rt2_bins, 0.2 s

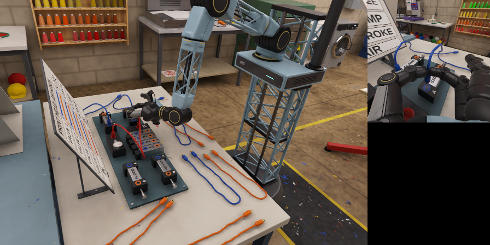R 792 -107 114, 46 -86 -23, -88 -47 -1, 1, tips 0 -15 158, 30 94 176, 0 9 161, -30 94 176. Base. Camera 1156 931 746, -46 -71 -54, -87 49 8

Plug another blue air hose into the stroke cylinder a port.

0 128 128 122 128 128 128 255 128 128 128 128 128 128 128 128 128 128 128 128 128 128 128
